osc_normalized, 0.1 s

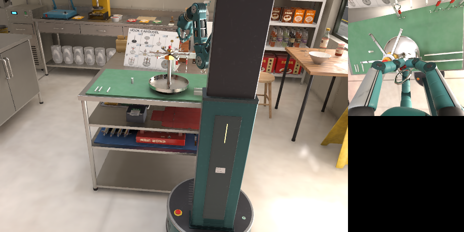R 435 231 1136, 35 10 -93, -56 -78 -29, 2, tips 0 -12 151, 6 3 150, -8 5 150. Base. Camera -1245 185 1558, 87 4 -49, 7 -100 4

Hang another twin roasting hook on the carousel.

[-0.136, 0.098, -0.005, 0.028, 0.020, 0.099, 0.99, 0.000, 0.009, -0.006, 0.000, 0.000, 0.000, 0.000, 0.000, -0.006, 0.000, 0.000, 0.000]
